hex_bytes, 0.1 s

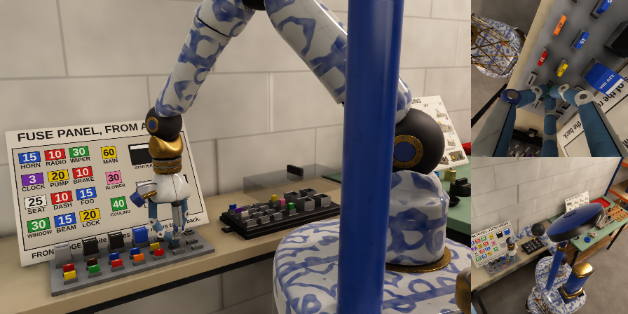R -146 342 728, 1 100 0, -47 0 88, 1, tips 0 -11 146, 6 5 145, -6 5 144. Base. Camera 376, -1 22 97, 100 3 0

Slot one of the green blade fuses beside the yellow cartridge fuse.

800800800800800800FE68008008007F17F9802800800800800800800
